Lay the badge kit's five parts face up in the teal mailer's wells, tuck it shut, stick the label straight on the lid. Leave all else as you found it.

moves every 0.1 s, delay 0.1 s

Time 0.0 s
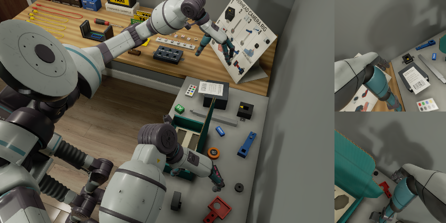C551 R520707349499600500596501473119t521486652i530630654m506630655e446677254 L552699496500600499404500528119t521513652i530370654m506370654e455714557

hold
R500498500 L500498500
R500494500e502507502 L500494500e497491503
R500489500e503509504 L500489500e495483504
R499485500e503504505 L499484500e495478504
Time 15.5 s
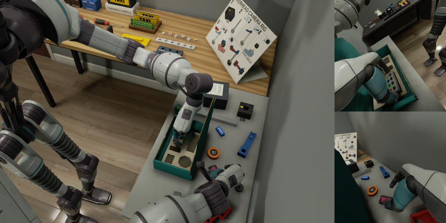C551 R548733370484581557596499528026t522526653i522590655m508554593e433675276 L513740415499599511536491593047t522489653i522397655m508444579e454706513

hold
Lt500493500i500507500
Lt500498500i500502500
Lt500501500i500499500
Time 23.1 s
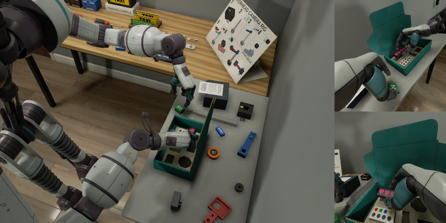C551 R521735409545571554589472463016t522532653i523581654m509555580e409711293 L513730455484597484430500571032t521478653i522405655m508446593e412703542

R512506498502501498500i500496500
R510510498
R505511498
R501509499t501505499i501494499
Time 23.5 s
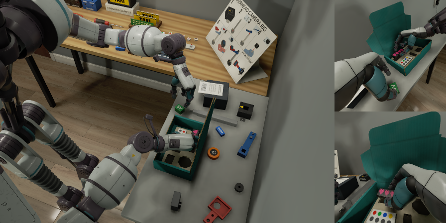C551 R525738409546570555588472462016t522531653i523581655m509555583e409713295 L514730455484597484430500571032t521478653i522405655m508446593e412703542

R500505500
R500503500e501500500
R500503499e501499499
R499502498e499500498
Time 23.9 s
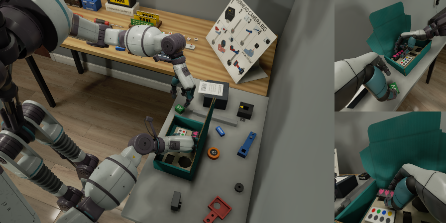C551 R525740408547570555588472461015t522532653i523580655m509555583e408714295 L513730455484597484430500571032t521478653i522405655m508446593e413703542

R497500499e497500498
R497501499e498500499
Rt500504499i500496499e499500500
Rt500501500i500499500
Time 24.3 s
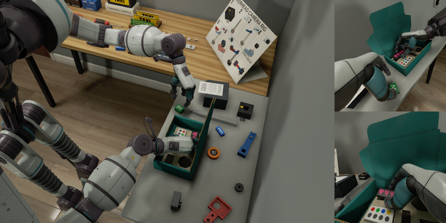C551 R524740408547570555588472461015t522532653i523580655m509555583e407714295 L513730455484597484430500571032t521478653i522405655m508446593e413703542

Rt500499500i500501500
hold
Rt500499500i500501500
Rt500498500i500501500
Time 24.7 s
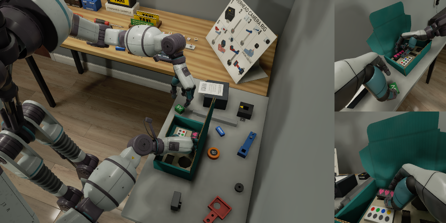C551 R524740408546570555588472461017t522531653i523582655m509555583e407714295 L513730455484597484430500571032t521478653i522405655m508446593e413703542

Rt500496500i500503500
Rt500494500i500504500
Rt499494500
Rt499494500
